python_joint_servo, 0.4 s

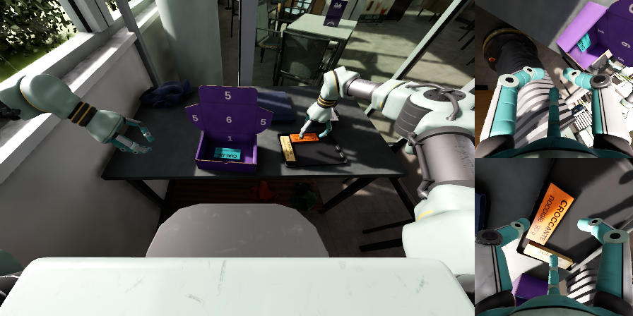R joints 89 35 -108 56 -107 88 -9, 622 -335 875, 0 0 -100, -100 -7 0, 85, tips 0 -51 147, 44 25 147, -44 25 147. L joints 105 74 -110 107 -78 75 -18, 432 302 999, 4 -57 -82, 93 -27 24, 35, tips 0 25 147, 22 -13 146, -22 -13 147. Torso joints 377. Base. Camera 99 1 1401, 58 0 -82, 0 -100 0
right.servo_j([1.549, 0.607, -1.878, 0.986, -1.860, 1.542, -0.164])
right.gripper.move(0.085)
right.move_thumb(0.000, -0.051, 0.147)
right.move_index(0.044, 0.025, 0.147)
right.move_middle(-0.044, 0.025, 0.147)
left.servo_j([1.838, 1.288, -1.923, 1.872, -1.364, 1.316, -0.315])
left.gripper.move(0.035)
left.move_thumb(0.000, 0.025, 0.147)
left.move_index(0.022, -0.013, 0.146)
left.move_middle(-0.022, -0.013, 0.147)
torso.move(0.377)
base.move(0.000, 0.000, 0.000)

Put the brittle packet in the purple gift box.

right.servo_j([1.459, 0.589, -1.860, 0.940, -1.859, 1.459, -0.147])
left.move_middle(-0.023, -0.012, 0.147)
